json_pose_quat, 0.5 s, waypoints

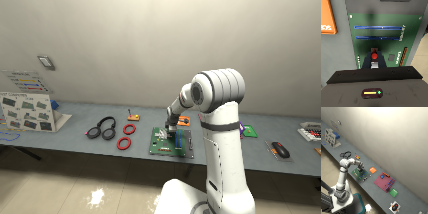R 435 296 66, 0 1 -100, -91 -42 0, 17. Head 24 43. Camera 0 185 735, 67 30 -68, 41 -91 0
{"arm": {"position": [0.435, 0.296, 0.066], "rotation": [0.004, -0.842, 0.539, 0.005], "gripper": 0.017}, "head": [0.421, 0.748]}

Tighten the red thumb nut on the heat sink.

{"arm": {"position": [0.434, 0.295, 0.066], "rotation": [0.004, -0.704, 0.710, 0.005], "gripper": 0.000}}
